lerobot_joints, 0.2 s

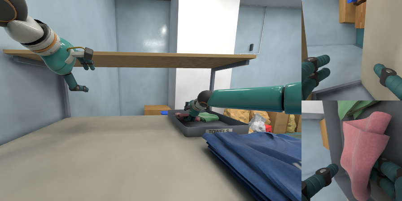R joints 73 49 -50 65 25 -38 -126, 794 -301 55, 85 -4 -53, -53 3 -85, 42, tips 0 -30 145, 12 29 147, -12 29 146. L joints 60 46 -18 131 18 -91 48, 586 183 264, 91 -6 -40, -40 3 -92, 70, tips 0 44 145, 12 -43 147, -12 -43 146. Torso joints 423. Base. Head -6 9. Camera 194 -9 235, 98 -10 -15, -10 -99 0
{"right_j1.pos": 72.8, "right_j2.pos": 48.9, "right_j3.pos": -50.0, "right_j4.pos": 65.3, "right_j5.pos": 24.8, "right_j6.pos": -38.3, "right_j7.pos": -125.7, "right_grip.pos": 33, "right_thumb_x.pos": 0.0, "right_thumb_y.pos": -30.1, "right_thumb_z.pos": 145.4, "right_index_x.pos": 11.5, "right_index_y.pos": 29.5, "right_index_z.pos": 146.9, "right_middle_x.pos": -11.5, "right_middle_y.pos": 28.8, "right_middle_z.pos": 146.5, "left_j1.pos": 59.7, "left_j2.pos": 46.1, "left_j3.pos": -18.1, "left_j4.pos": 131.3, "left_j5.pos": 18.2, "left_j6.pos": -91.4, "left_j7.pos": 47.5, "left_grip.pos": 55, "left_thumb_x.pos": 0.0, "left_thumb_y.pos": 44.1, "left_thumb_z.pos": 145.3, "left_index_x.pos": 11.5, "left_index_y.pos": -42.5, "left_index_z.pos": 146.6, "left_middle_x.pos": -11.5, "left_middle_y.pos": -42.7, "left_middle_z.pos": 146.5, "t1.pos": 423.4, "forward.pos": 0.0, "left.pos": 0.0, "turn_left.pos": 0.0, "pan.pos": -5.8, "tilt.pos": 8.6}

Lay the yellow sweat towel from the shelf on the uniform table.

{"right_j1.pos": 73.2, "right_j2.pos": 48.9, "right_j3.pos": -50.1, "right_j4.pos": 65.1, "right_j5.pos": 25.3, "right_j6.pos": -38.4, "right_j7.pos": -126.0, "right_grip.pos": 34, "right_thumb_x.pos": 0.0, "right_thumb_y.pos": -30.2, "right_thumb_z.pos": 145.4, "right_index_x.pos": 11.5, "right_index_y.pos": 30.5, "right_index_z.pos": 146.8, "right_middle_x.pos": -11.5, "right_middle_y.pos": 29.0, "right_middle_z.pos": 146.5, "left_j1.pos": 59.6, "left_j2.pos": 46.2, "left_j3.pos": -18.1, "left_j4.pos": 131.2, "left_j5.pos": 18.2, "left_j6.pos": -91.3, "left_j7.pos": 47.5, "left_grip.pos": 55, "left_thumb_x.pos": 0.0, "left_thumb_y.pos": 44.5, "left_thumb_z.pos": 145.1, "left_index_x.pos": 11.5, "left_index_y.pos": -42.9, "left_index_z.pos": 146.6, "left_middle_x.pos": -11.5, "left_middle_y.pos": -42.7, "left_middle_z.pos": 146.3, "t1.pos": 423.4, "forward.pos": 0.0, "left.pos": 0.0, "turn_left.pos": 0.0, "pan.pos": -5.8, "tilt.pos": 8.6}
